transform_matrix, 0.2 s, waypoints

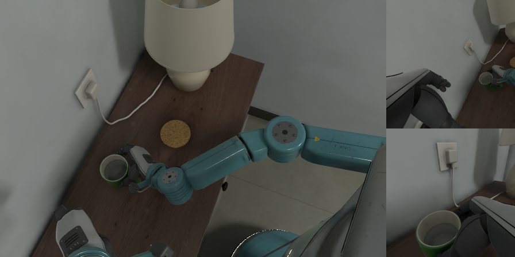R 634 220 73, 41 58 -70, 81 -58 0, 69, tips 13 0 124, 21 85 125, 4 84 125. L 446 346 381, 0 0 -100, -100 0 0, 96, tips 15 12 123, 21 -106 124, 4 -106 125. Camera 298 276 957, 29 -30 -91, -69 -73 2
right matrix: 0.410 0.813 0.414 0.634 0.566 -0.582 0.583 0.220 0.715 -0.005 -0.699 0.073; gripper: 0.069; thumb: 0.013 0.000 0.124; index: 0.021 0.085 0.125; middle: 0.004 0.084 0.125
left matrix: 0.001 -1.000 -0.001 0.446 -1.000 -0.001 -0.001 0.346 0.001 0.001 -1.000 0.381; gripper: 0.096; thumb: 0.015 0.012 0.123; index: 0.021 -0.106 0.124; middle: 0.004 -0.106 0.125

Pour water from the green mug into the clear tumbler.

right matrix: 0.406 0.813 0.419 0.628 0.571 -0.583 0.578 0.218 0.714 0.004 -0.700 0.105; gripper: 0.056; thumb: 0.016 0.032 0.123; index: 0.020 0.065 0.123; middle: 0.004 0.071 0.123
left matrix: 0.001 -1.000 0.000 0.445 -1.000 -0.001 -0.001 0.346 0.001 0.000 -1.000 0.382
